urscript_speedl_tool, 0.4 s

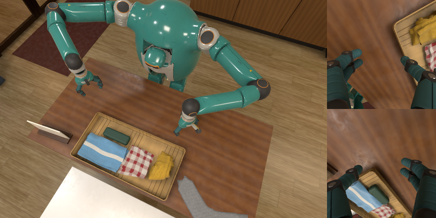R -398 913 570, 0 100 1, 81 -1 59, 79, tips 0 -49 146, 12 48 147, -12 48 146. L 109 918 341, 0 100 -2, -81 -1 -58, 79, tips 0 49 145, 12 -47 147, -12 -47 146. Base. Camera 1878, 0 90 44, 100 0 0

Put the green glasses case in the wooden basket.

halt
